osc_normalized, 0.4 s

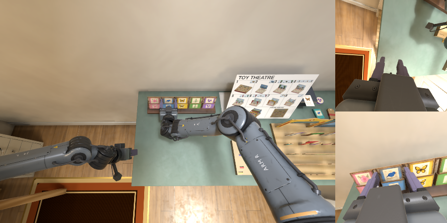R 585 -6 100, 94 0 -34, 0 -100 0, 72. L 290 181 136, 17 -30 -94, 0 -95 31, 36. Base. Head 0 69. Camera 216 0 890, 36 0 -93, 0 -100 0

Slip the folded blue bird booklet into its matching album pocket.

[-0.355, -0.209, 0.075, 0.132, 0.236, 0.039, -0.52, 0.000, 0.000, 0.000, 0.000, 0.000, 0.000, 0.24, 0.000, 0.000, 0.000, 0.000, 0.000]
